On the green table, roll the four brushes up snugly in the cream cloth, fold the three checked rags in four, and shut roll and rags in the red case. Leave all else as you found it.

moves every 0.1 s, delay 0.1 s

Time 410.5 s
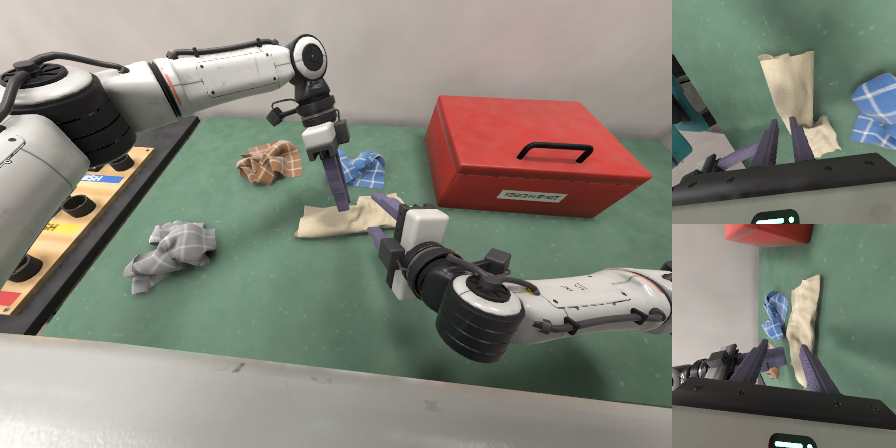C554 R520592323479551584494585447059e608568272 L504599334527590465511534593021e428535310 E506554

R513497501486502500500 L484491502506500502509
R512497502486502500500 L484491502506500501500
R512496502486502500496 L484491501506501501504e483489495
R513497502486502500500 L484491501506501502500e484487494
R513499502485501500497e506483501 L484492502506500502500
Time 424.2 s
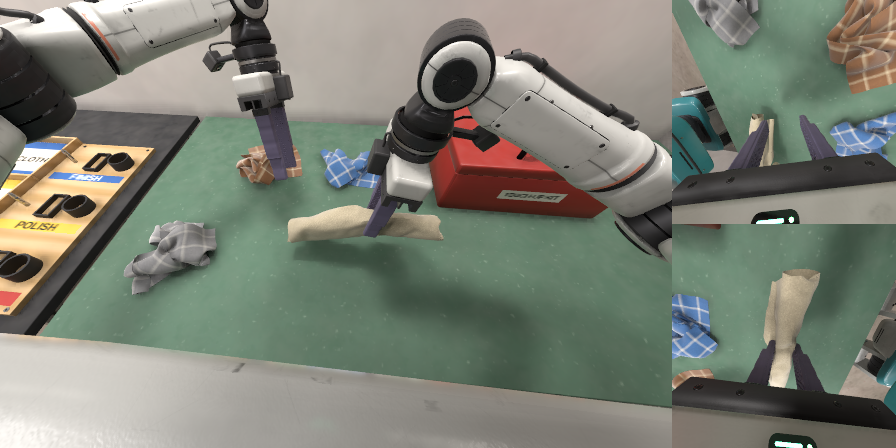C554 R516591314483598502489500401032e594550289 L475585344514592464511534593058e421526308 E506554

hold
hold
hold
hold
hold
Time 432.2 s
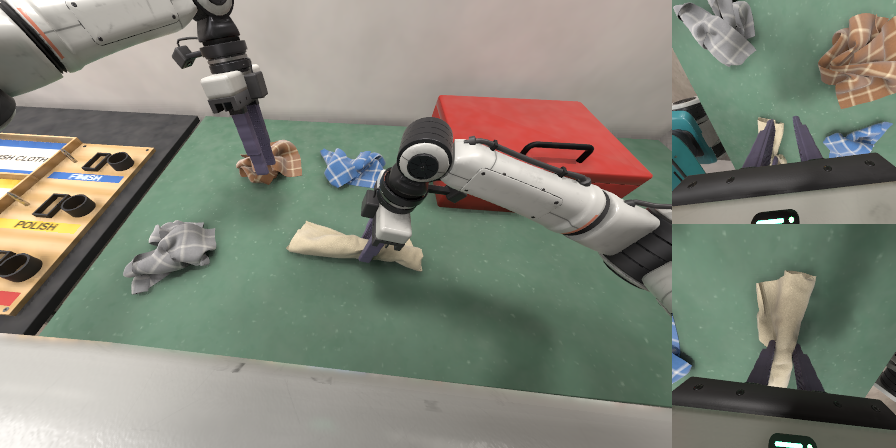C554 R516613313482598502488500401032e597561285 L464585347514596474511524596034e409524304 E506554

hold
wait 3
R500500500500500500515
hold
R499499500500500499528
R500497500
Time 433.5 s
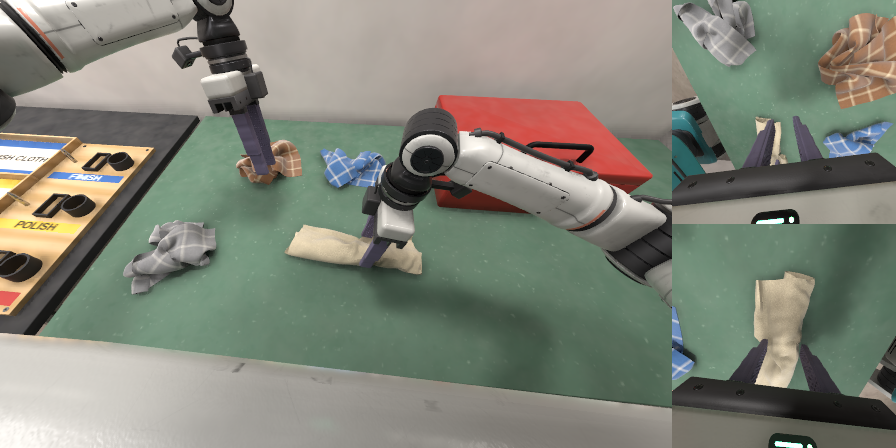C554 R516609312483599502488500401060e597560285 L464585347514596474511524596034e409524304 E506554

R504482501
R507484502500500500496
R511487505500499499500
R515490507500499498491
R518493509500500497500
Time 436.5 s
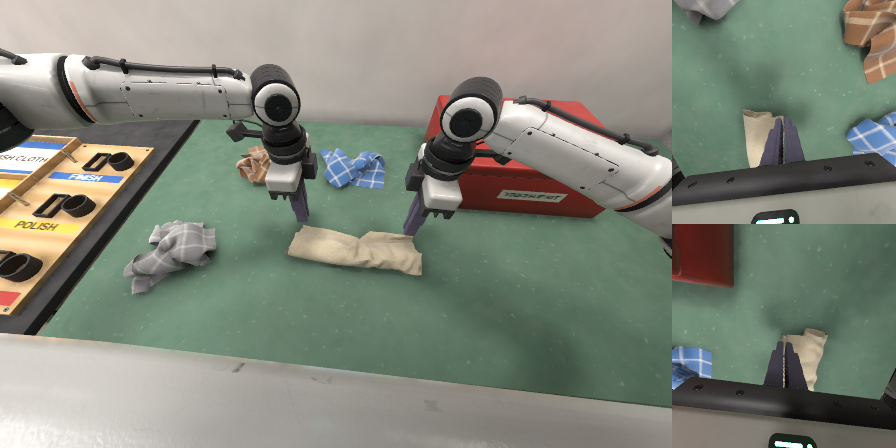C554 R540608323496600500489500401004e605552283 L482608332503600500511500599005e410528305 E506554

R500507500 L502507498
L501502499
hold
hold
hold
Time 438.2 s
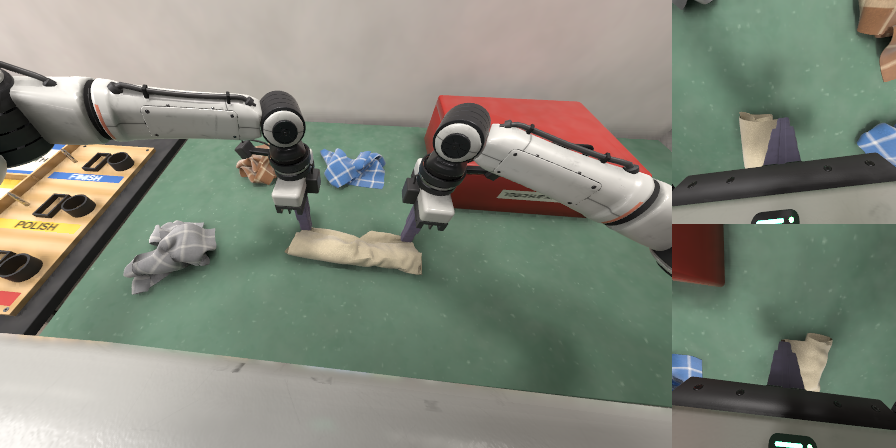C554 R541616323496600500489500401000e605555281 L483615331504600500511500599000e412532306 E506554

hold
hold
L500501500
R500501500 L500502500
L500502500
R500501500 L500502500
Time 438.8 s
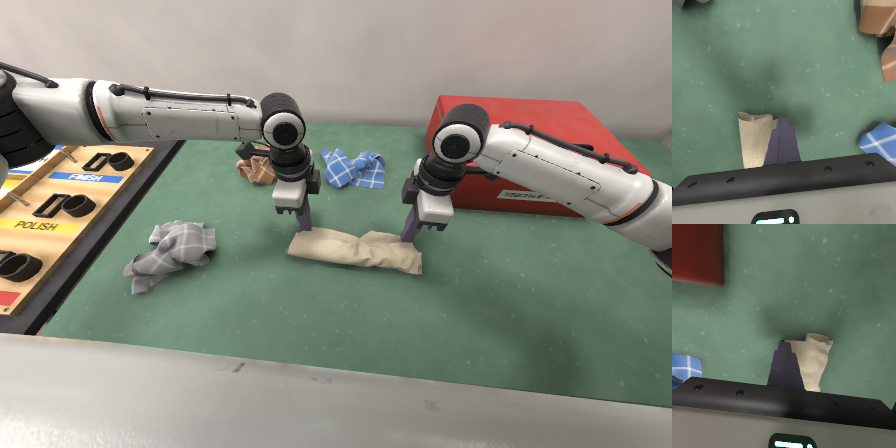C554 R540616323496600500489500401000e605556281 L483616331504600500511500599000e412532306 E506554

R500501500 L500503500
R500502500
R501501501 L499501501
R502501503 L498502503
R503501504 L497501504
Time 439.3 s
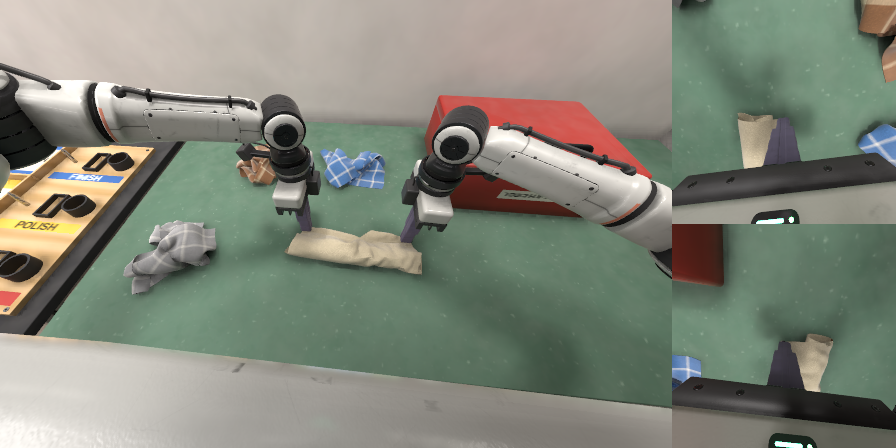C554 R541616323496600500489500401000e605556281 L483617331504600500511500599000e412533306 E506554

R504501504 L497502504
R504501503 L497502504
R503501503 L497502504
R503501504 L497502505
R503501504 L497502505
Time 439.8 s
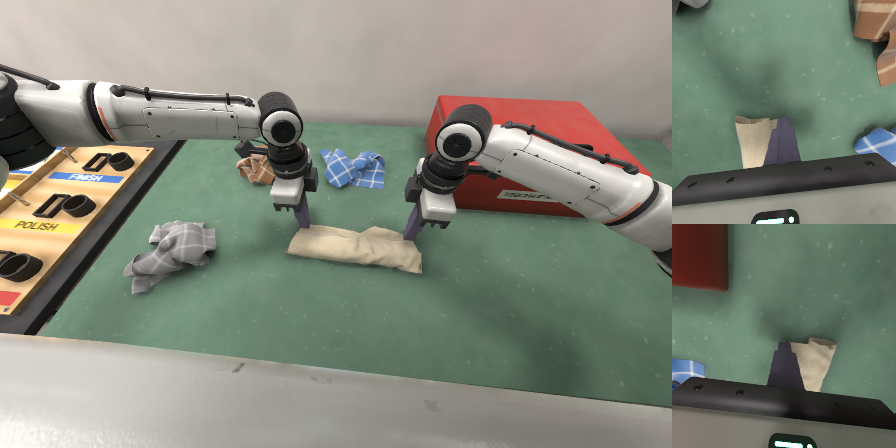C554 R543617325496600500489500401000e606556281 L482617334504600500511500599000e411533306 E506554

R504502504 L497502505
R504502504 L496502504
R504502504 L496502504
R503502504 L497502504
R502502503 L498502503
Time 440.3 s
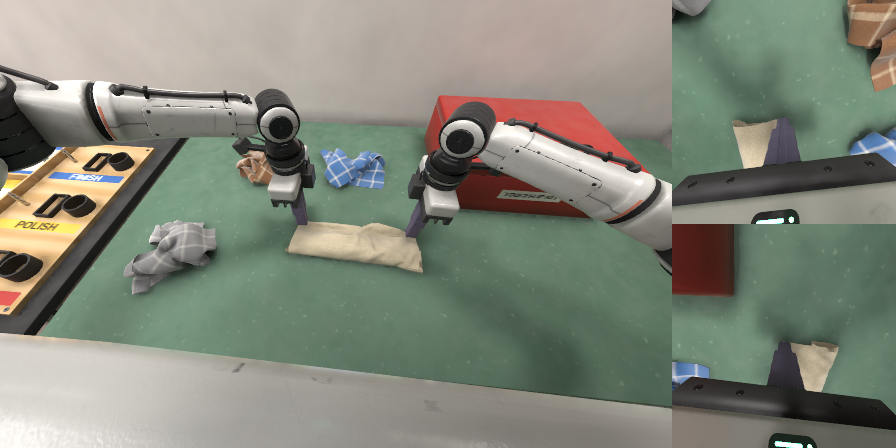C554 R544617327496600500489500401000e606556281 L480617336504600500511500599000e411533305 E506554

R501502501
L499502501
hold
hold
hold
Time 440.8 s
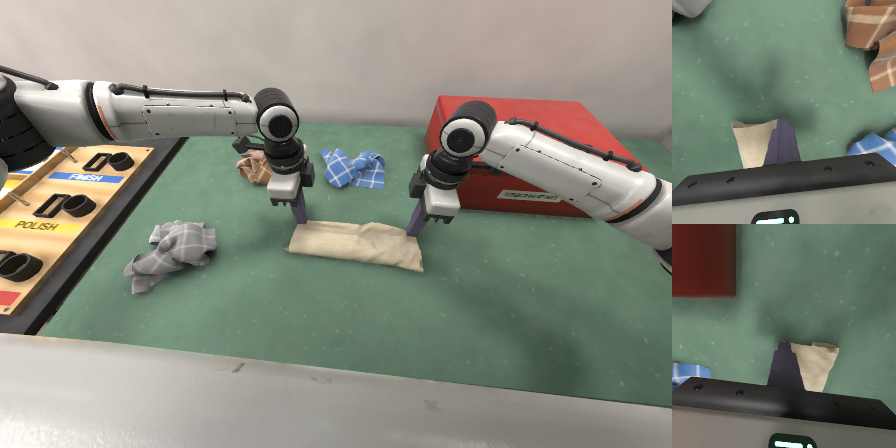C554 R545617327496600500489500401000e606555281 L480617336504600500511500599000e411533305 E506554

hold
hold
hold
hold
hold
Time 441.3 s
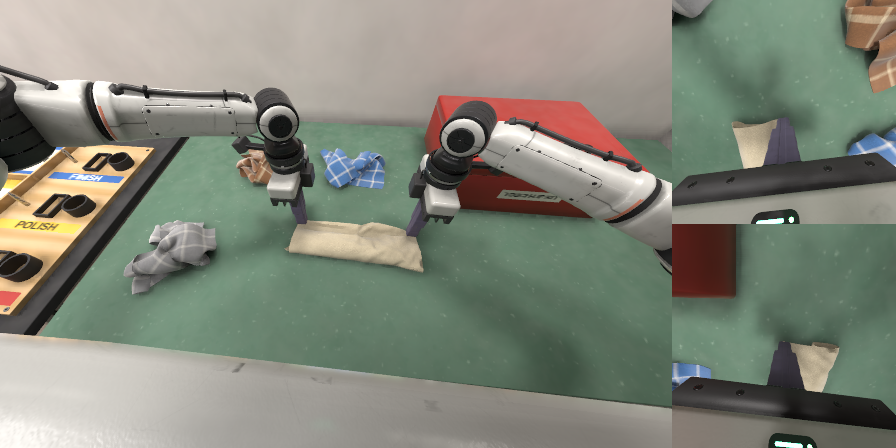C554 R545617327496600500489500401000e606555281 L480617336504600500511500599000e411533305 E506554

hold
hold
hold
hold
hold
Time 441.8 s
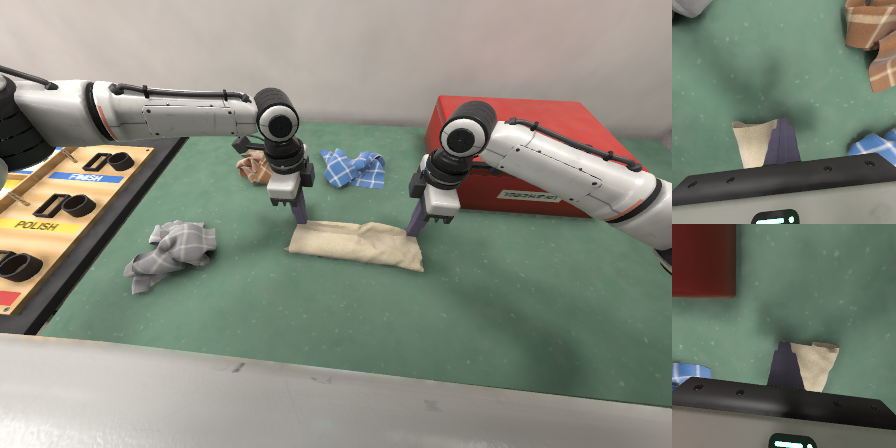C554 R545617327496600500489500401000e606555281 L480617336504600500511500599000e411533305 E506554

hold
hold
R501502501 L499502501
R503502502 L498502501
R503502504 L497502501
R503502504 L497502502
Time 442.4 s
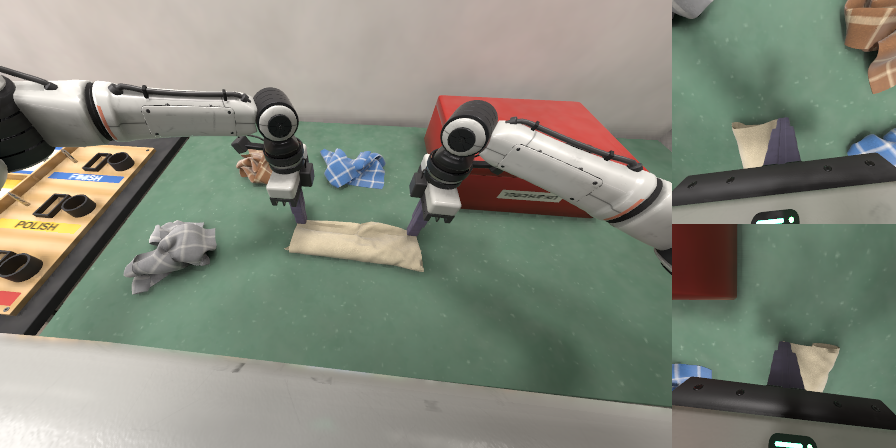C554 R545617328496600500489500401000e606555281 L479617337504600500511500599000e411533305 E506554

R503502504 L497502502
R504502504 L497502502
R504502504 L497503501
R503502504 L497503501
R503502503 L497503501
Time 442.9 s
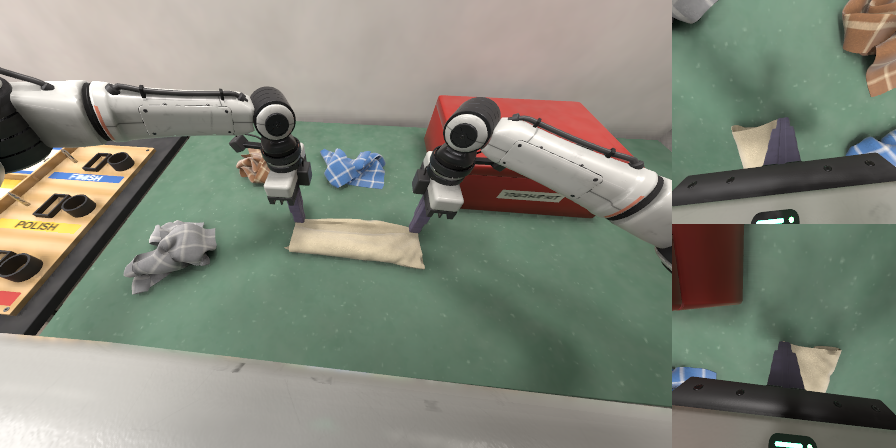C554 R547617330496600500489500401000e606555281 L478617338504600500511500599000e410533305 E506554

hold
hold
hold
hold
hold
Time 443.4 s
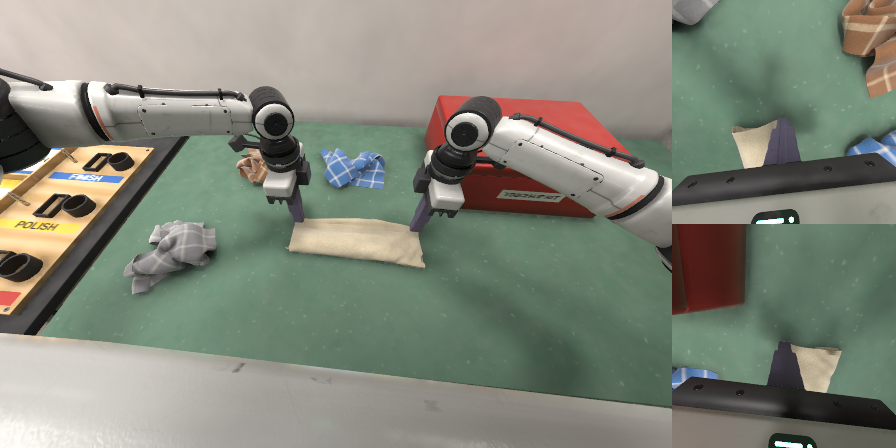C554 R547617331496600500489500401000e606555281 L478617338504600500511500599000e410533305 E506554

R501502500500501499500
hold
R500500500 L498501500
R500494500 L498495500
R500488500 L499488500
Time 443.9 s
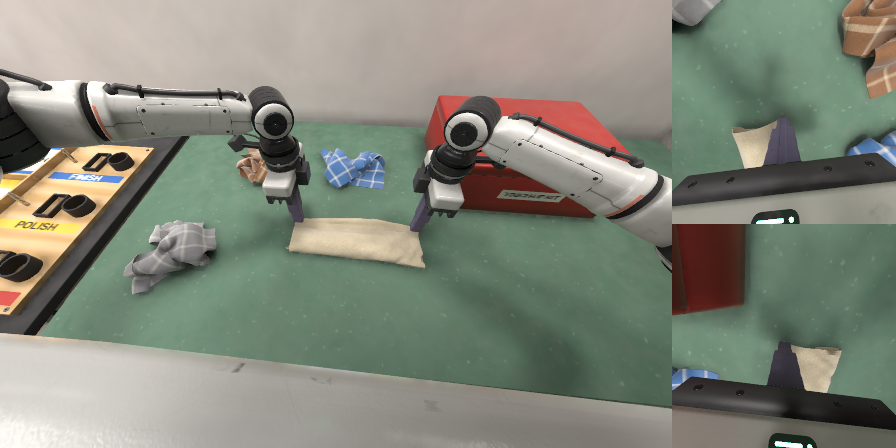C554 R548617330497600500488500401000e606555281 L477617338504600500511500599000e409533305 E506554

R498485499501500500500 L499484501
R494485498501500500517 L496483502499500500512
R487487496 L495482503497500499500
R481488495500501502531 L494481504495500498521
R477488493 L492481505494499498500
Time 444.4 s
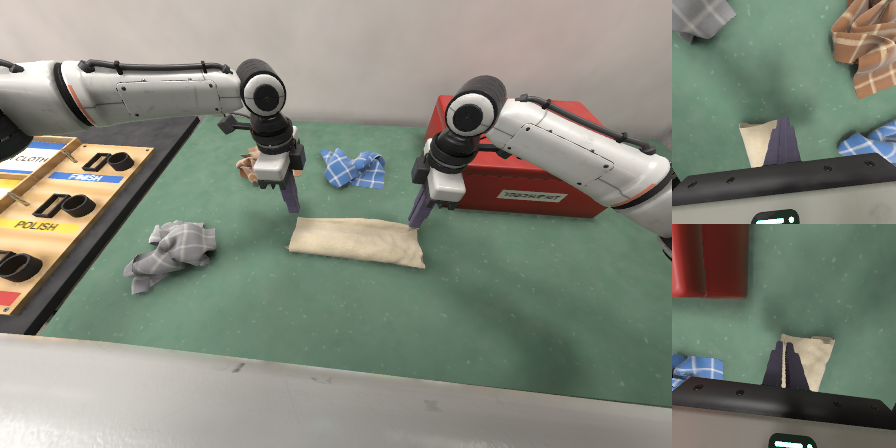C554 R543609329496600501488501401017e605552282 L476608339505600497511503599006e408530304 E506554

R476489492500501502518 L491481505494499497514
R474490492500501503500 L491481505494500497500
R475490493500501503514 L491481506494500497509e499493499
R476492493500501502500 L492482505494500498500
R476495493500501502503 L493484504494500498505
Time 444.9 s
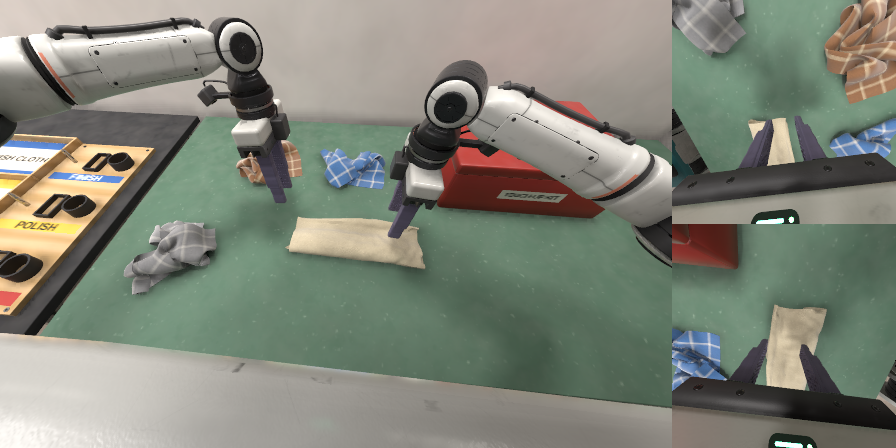C554 R530603325492600502486501401060e600552286 L471597342510598485511513599040e406528303 E506554

R477499493 L494487504495500498500
R479502493 L495490504496499499506
R480505493 L496493503497499499500
R481507494500500500505 L497495502497500499505
R481508494 L496495502497500499500
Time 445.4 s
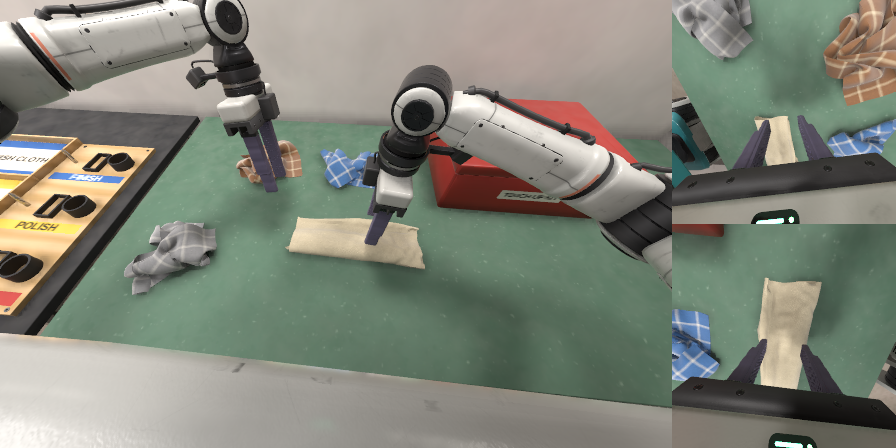C554 R518604321491600502485500401068e592553290 L468591343514596477511521597056e408527303 E506554

R484507494 L497495503498500499500
R491504497
L500499500499500500500
hold
hold
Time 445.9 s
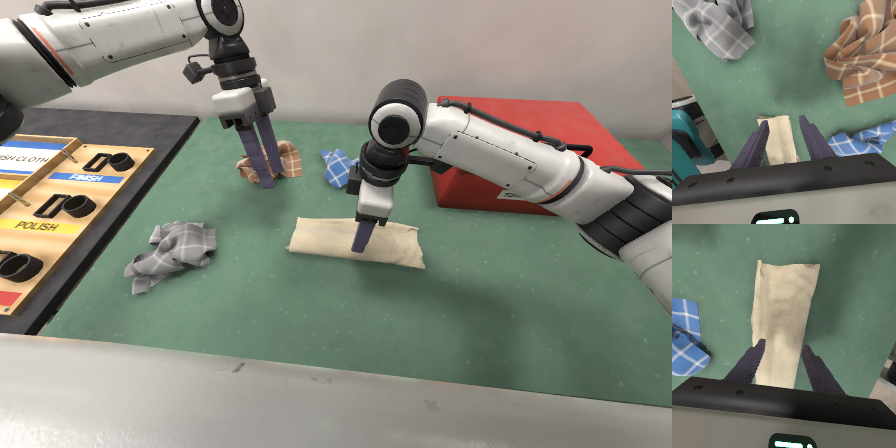C554 R513606319491600502485500401068e587555291 L467590344514595474511525596056e409527304 E506554

R500500500
R499502498
R498504497500499501500
R497504497
R497504497500499501500
R498504497
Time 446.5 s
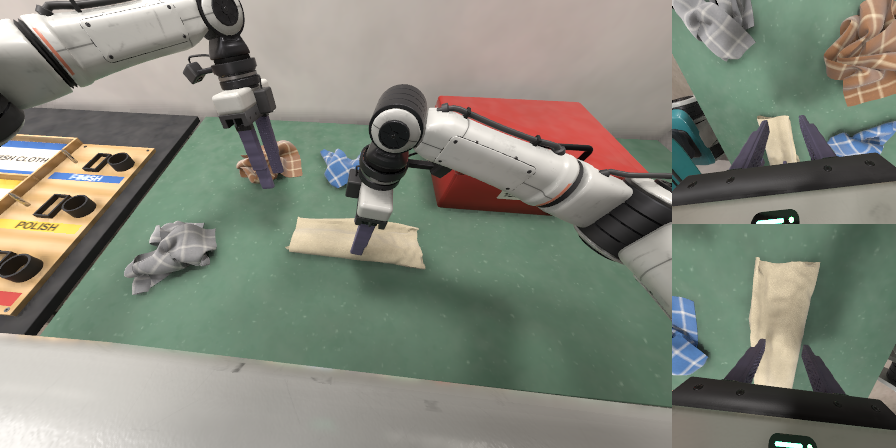C554 R512607319490599502486500401068e588556291 L467590344514595474511525596056e409527304 E506554

R500505498500499500500
R500506500
R500506500
R500505500
R500505500
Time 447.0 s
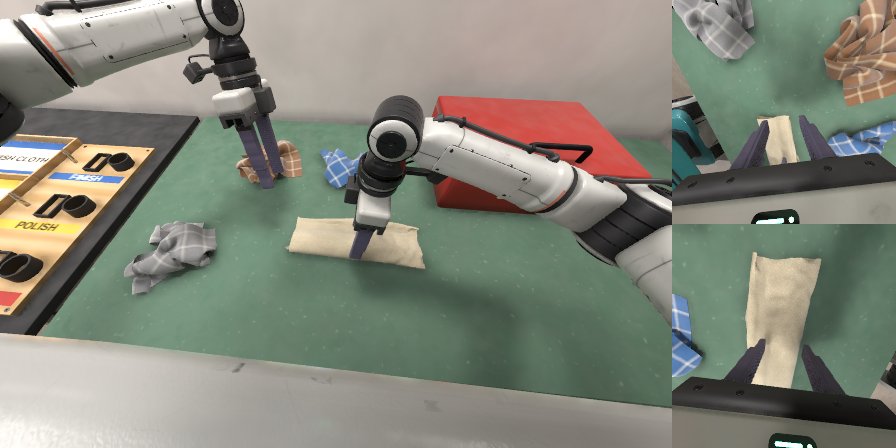C554 R511610318489599502487500401068e588557290 L467590344514595474511525596056e409527304 E506554

R500506500
R500506500
R500506500
R500505500
R500505500
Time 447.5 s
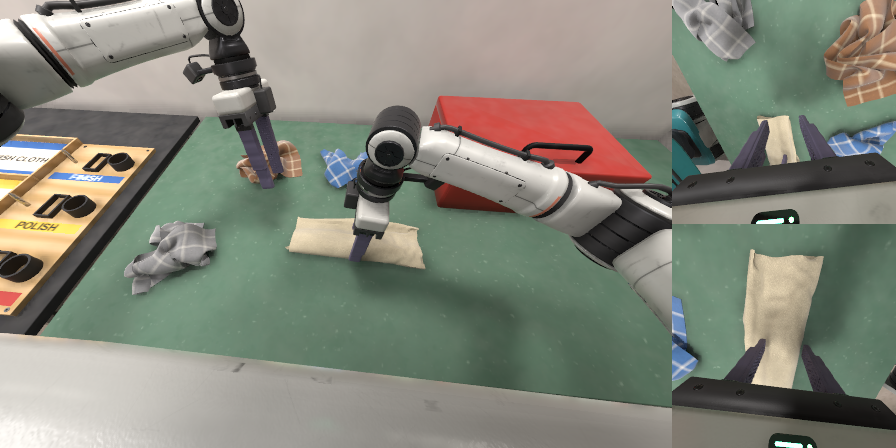C554 R511613318489599502487500401068e588559290 L467590344514595474511525596056e409527304 E506554

R500506500
R500506500
hold
R500501500
hold
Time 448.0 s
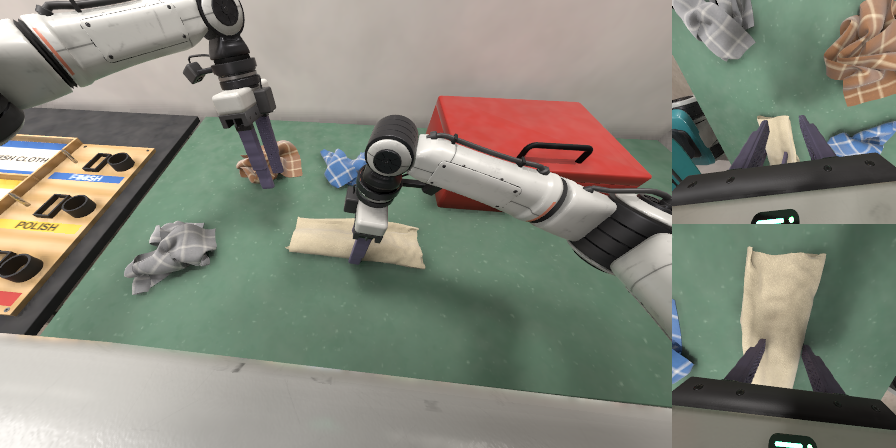C554 R511616318489599502487500401068e588560289 L467590344514595474511525596056e409527304 E506554

hold
R500500500500500500490
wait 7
R500500500500500500497
R500500500500500500509
hold
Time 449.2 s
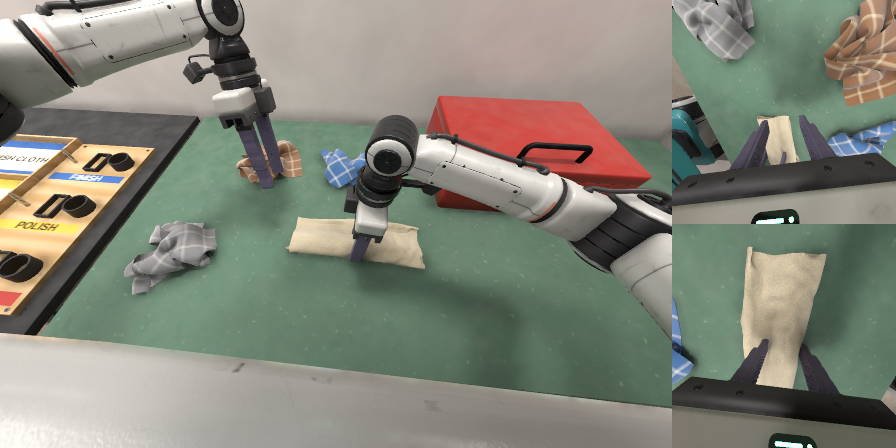C554 R512616318489599502487500401058e588560289 L467590344514595474511525596056e409527304 E506554

hold
R500500500500500500497
hold
hold
hold
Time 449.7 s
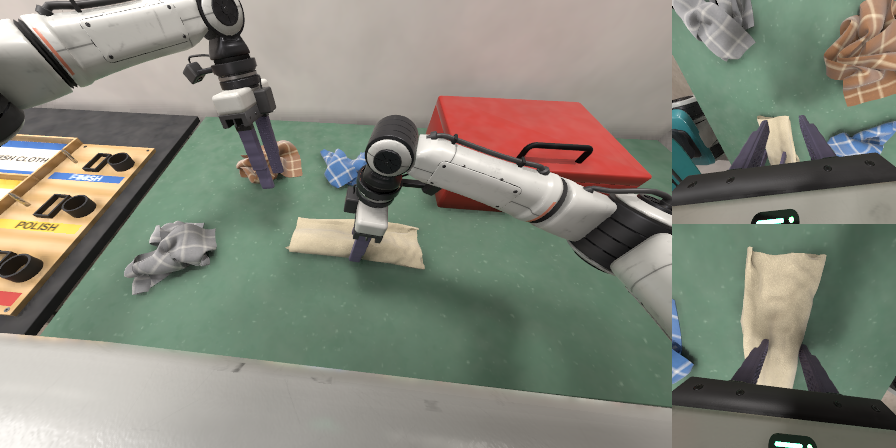C554 R512616318489599502487500401057e588560289 L467590344514595474511525596056e409527304 E506554

R500500500500500500497
hold
R500500500500500500497
hold
R500500500500500500497
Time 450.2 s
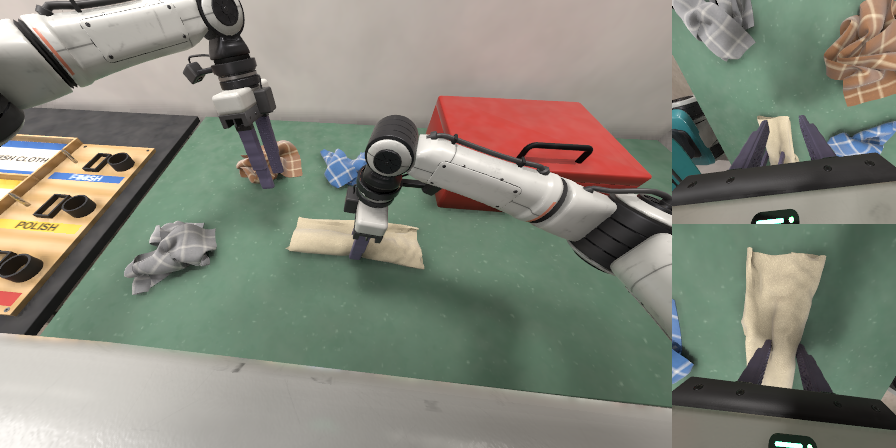C554 R512616318489599502487500401046e588560289 L467590344514595474511525596056e409527304 E506554

hold
R500500500500500500497
hold
R500500500500500500497
hold
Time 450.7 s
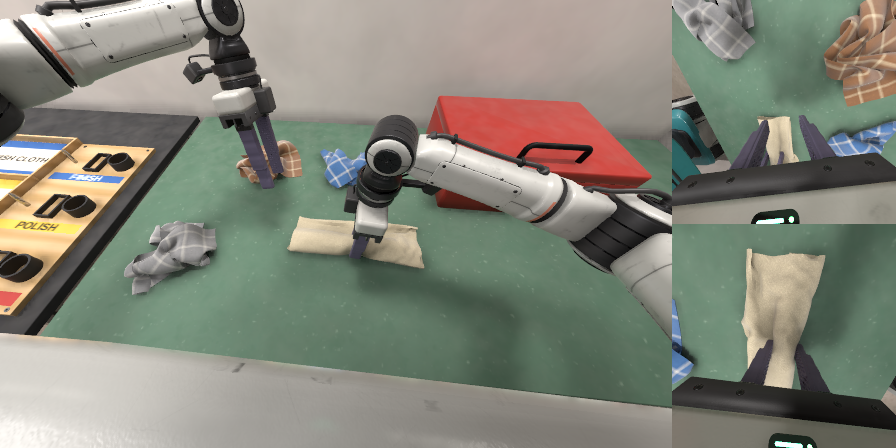C554 R512616318489599502487500401040e588560289 L467590344514595474511525596056e409527304 E506554

hold
R500500500500500500496
R500500500500500500509
R500501499500500500497
hold
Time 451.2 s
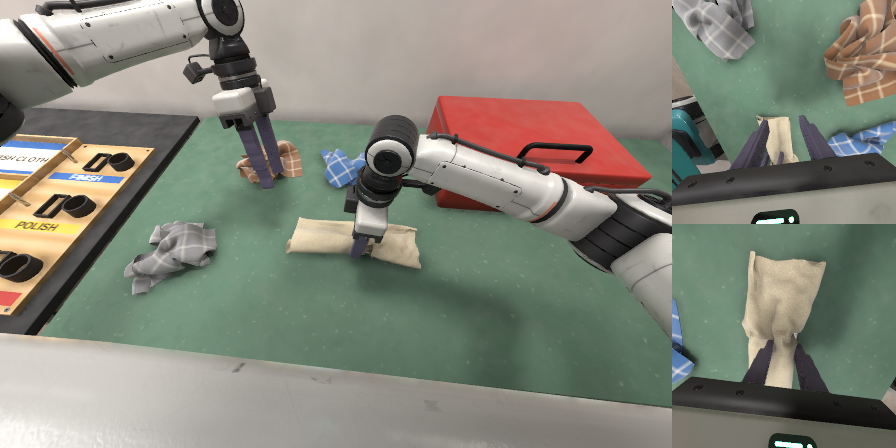C554 R512616318489599502487501401040e588560289 L467590344514595474511525596056e409527304 E506554

R500501500
R500501500499500500509
R500500500499500500497
hold
hold
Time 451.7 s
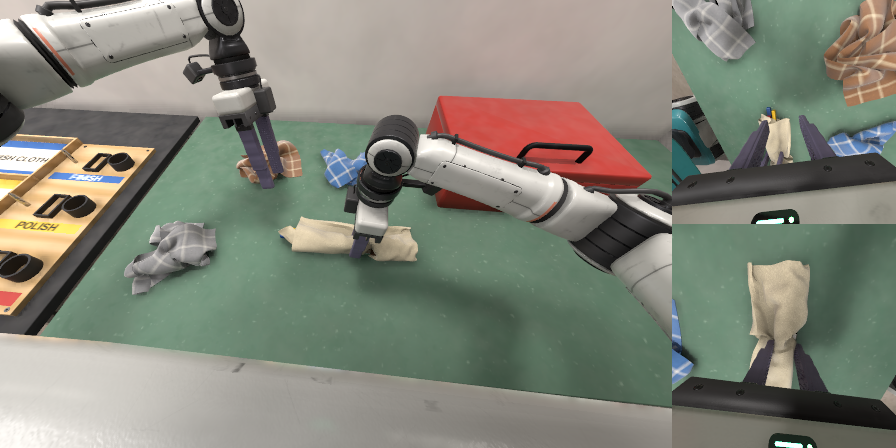C554 R512616318489599502487500401038e588560289 L467590344514595474511525596056e409527304 E506554

R500501500500500500509
R500500500500500500497
hold
hold
hold
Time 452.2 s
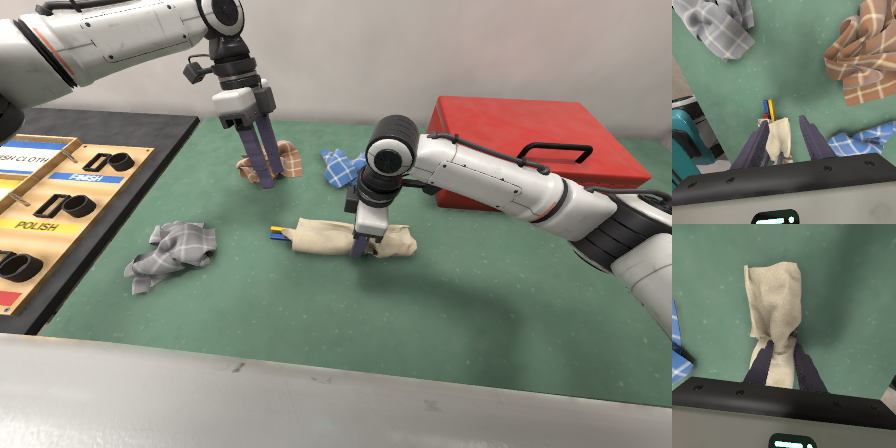C554 R512616318489599501487500401037e588560289 L467590344514595474511525596056e409527304 E506554

hold
R500500500500500500537
hold
hold
hold
hold
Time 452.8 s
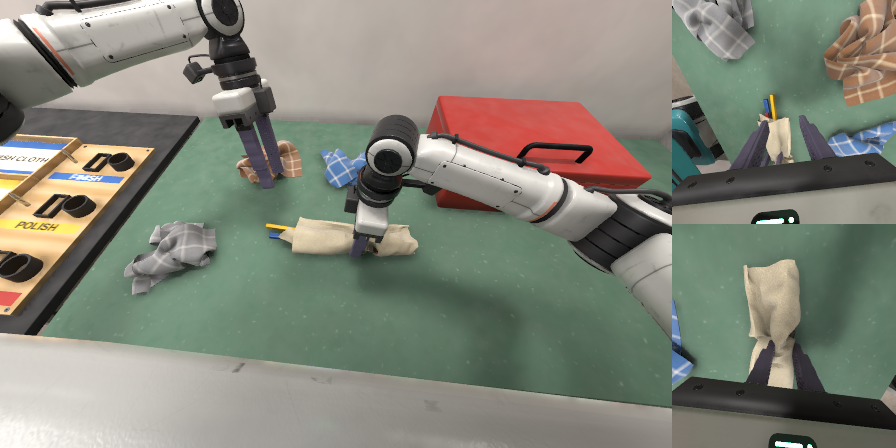C554 R512616318489599501487500401033e588560289 L467590344514595474511525596056e409527304 E506554

hold
hold
hold
hold
hold
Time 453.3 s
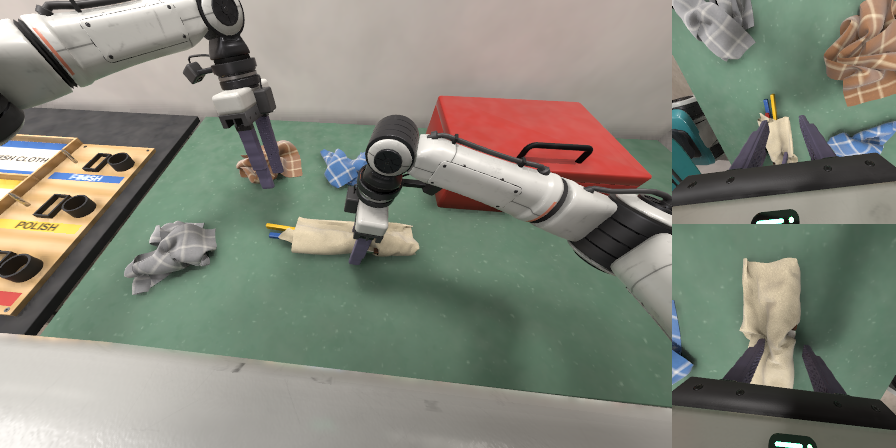C554 R512616318489599501487500401070e588560289 L467590344514595474511525596056e409527304 E506554

R500492501e500493503 L502503498502500501497
R500483501 L505506497504500501500
R500479500 L506507496505500501500
R501480500 L506507496504500501500
R504482501 L506507496504500501495
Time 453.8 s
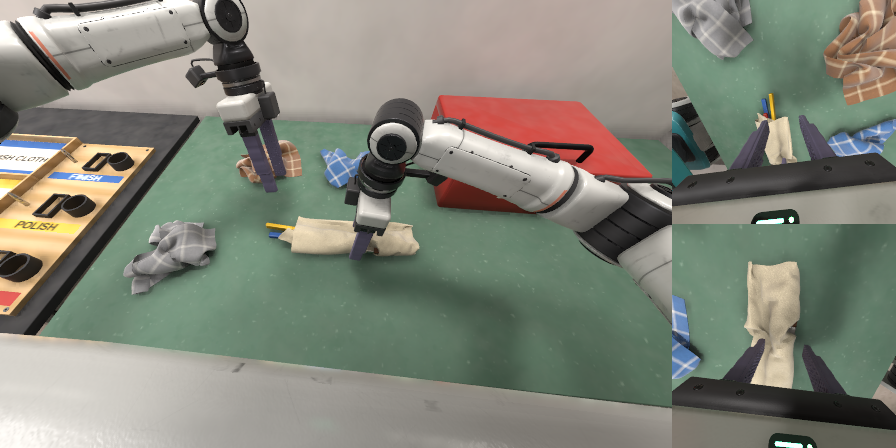C554 R512610318489599502487500401070e588556291 L469591343513597479511520597053e407527303 E506554

R507485503500500499494 L506507497504500501493
R513489505 L506506497504500501500
R518493507500500499488 L506507497504501501500e499496499
R524496509 L506507496504501501500e500497500
R527498510500500499482 L507506496504500501495
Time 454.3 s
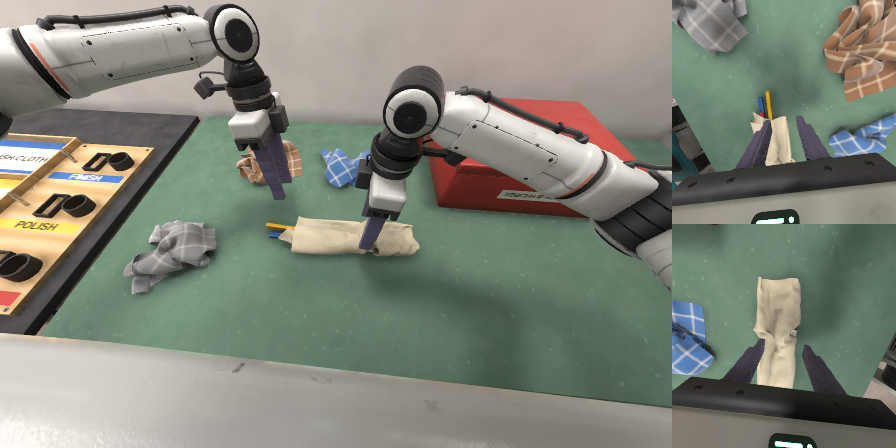C554 R517603320490600502487500401070e591552290 L472595341511598486511512599046e406526303 E506554

R528499510 L506507496504500501500
R527499510500499499476 L506507496504500501500
R527499511 L506506497504500501500
R527499511500500499494 L506506497504500501495
R528499510500500499500 L506506497504500501500
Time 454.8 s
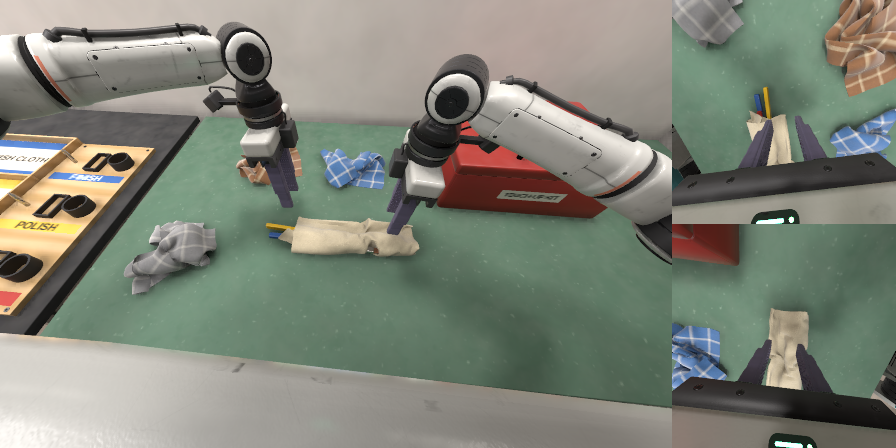C554 R532602326491600501488500401046e600551286 L475599339508599494511505599041e406527303 E506554

R526499509500499498500 L506506496504500501500
R516499506 L504504497
hold
hold
hold
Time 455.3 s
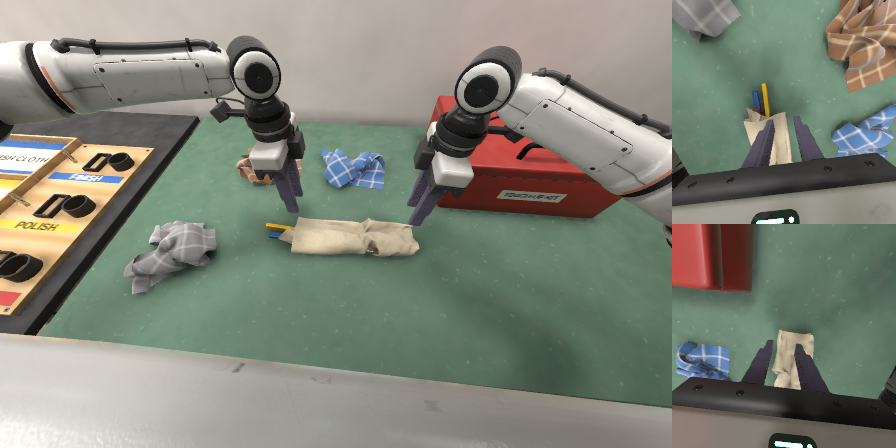C554 R542601329493600501489500401040e605550283 L478601338507600500511500599036e407527303 E506554

R500505501500500499497 L501505500500500501497
R500510502499500498493 L502510500500501502495
R500513503499500498500 L502512500500501503500
R500512503500500498490 L502511500501500503500
R500511502500501498500 L503511499501500502496
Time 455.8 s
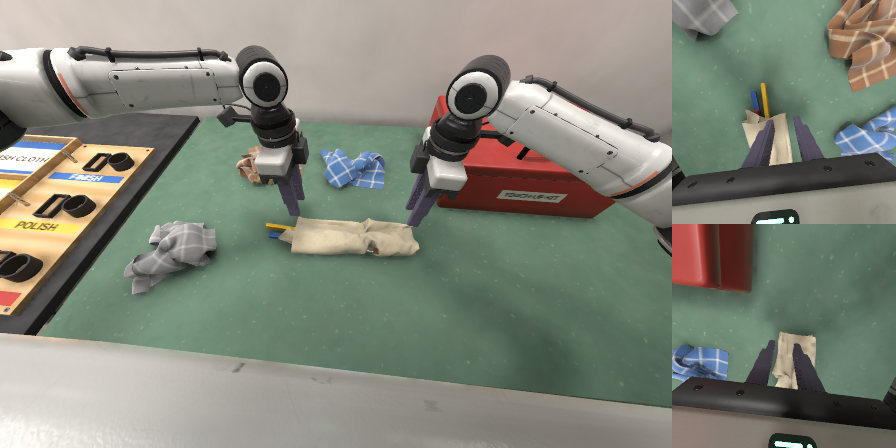C554 R542605330495600500489500401033e603551284 L478605338505600499512500599032e409528304 E506554

R500511502500500498497 L503512499500500502495
R500512502500500498500 L502512500500500502500
R500511502500500498500 L502511499500500502500
R500507502500500498500 L502506499
L501502500
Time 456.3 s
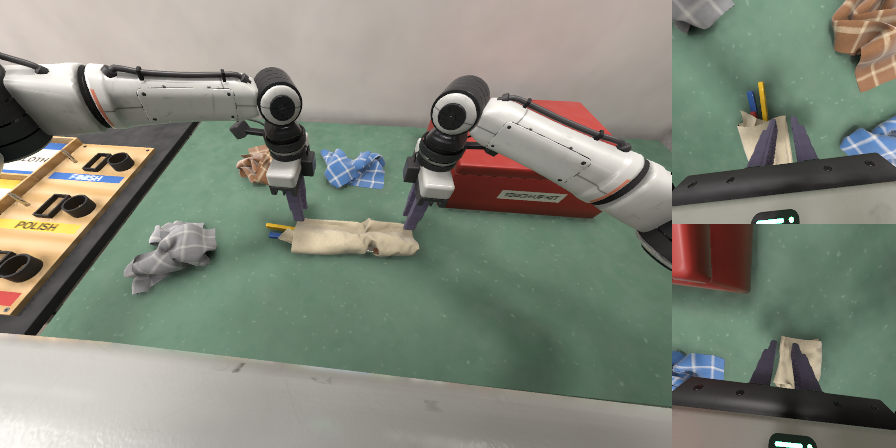C554 R542611331499600500488500401027e601553285 L480611337500600500511500599026e412531306 E506554

R500500500
hold
hold
R500502500 L500502500e501496500
R500504500 L500505500e503497501
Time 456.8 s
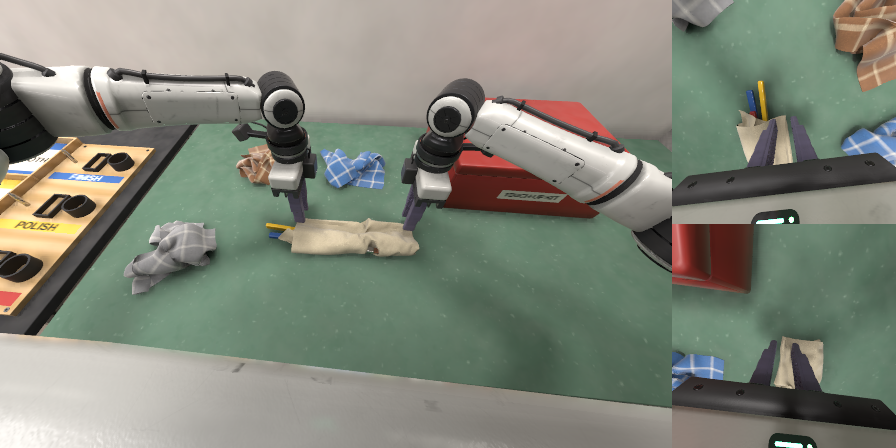C554 R542612332500600500489500401027e600553285 L480612337500600500511500599026e413531306 E506554

R500506499 L500506500e502503501
R500506500 L499506500
R500506500 L499506500
R500505500 L500505500
R500505500 L500505501
